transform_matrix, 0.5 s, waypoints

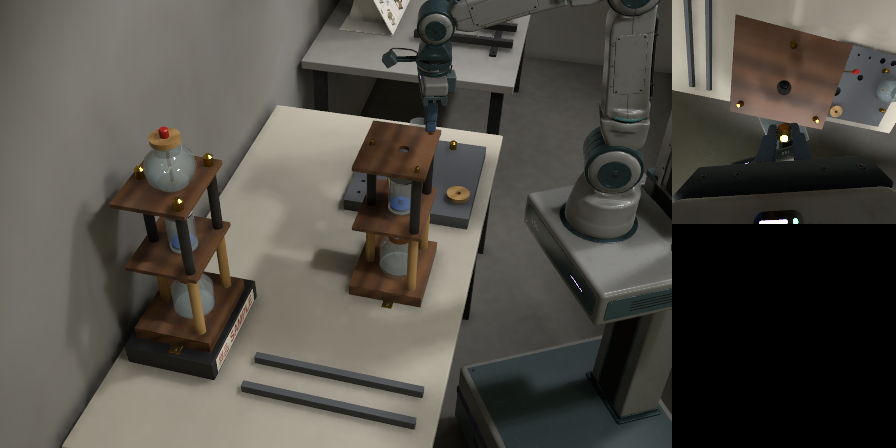R 412 -140 394, 0 0 -100, -23 -97 0, 19. Base. Camera 944 1205 1325, -18 -75 -64, -97 25 -2
matrix: 0.973 -0.232 -0.002 0.412 -0.232 -0.973 0.000 -0.140 -0.002 0.001 -1.000 0.394; gripper: 0.019
base: 0.000 0.000 0.000

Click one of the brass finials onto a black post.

matrix: 0.984 -0.176 -0.002 0.460 -0.176 -0.984 -0.001 -0.071 -0.001 0.001 -1.000 0.377; gripper: 0.011
